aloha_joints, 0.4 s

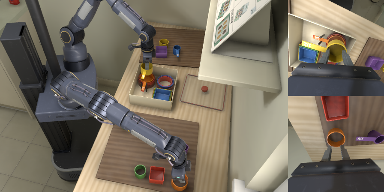R joints 44 53 12 36 -20 67 -21, 558 -642 90, 23 -7 -97, 28 96 0, 29. L joints -31 44 -2 86 -18 62 36, 475 -4 134, 0 0 -100, 7 100 0, 41. Torso joints 533. Base. Camera 350 -1082 1143, 6 65 -76, 100 -10 0
[-0.537, 0.760, -0.033, 1.500, -0.321, 1.078, 0.627, 0.37, 0.761, 0.920, 0.201, 0.625, -0.354, 1.166, -0.370, 0.27, 0.533, 0.000, 0.000, 0.000]

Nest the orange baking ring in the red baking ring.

[-0.526, 0.816, -0.043, 1.514, -0.331, 1.018, 0.633, 0.40, 0.780, 0.930, 0.195, 0.701, -0.354, 1.081, -0.362, 0.27, 0.533, 0.000, 0.000, 0.000]
